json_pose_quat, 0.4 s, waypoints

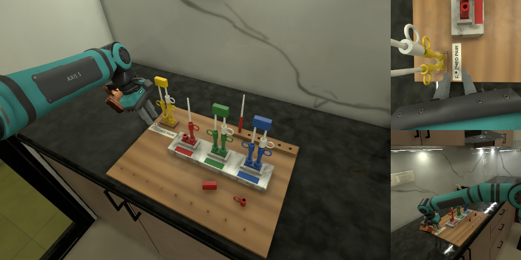R 796 -80 66, -3 -34 -94, -100 8 0, 27. Camera 286 -381 587, 66 19 -72, 22 -97 -6
{"arm": {"position": [0.796, -0.080, 0.066], "rotation": [0.129, 0.668, -0.723, 0.119], "gripper": 0.027}}

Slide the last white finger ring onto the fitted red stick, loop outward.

{"arm": {"position": [0.797, -0.082, 0.030], "rotation": [0.127, 0.671, -0.720, 0.119]}}
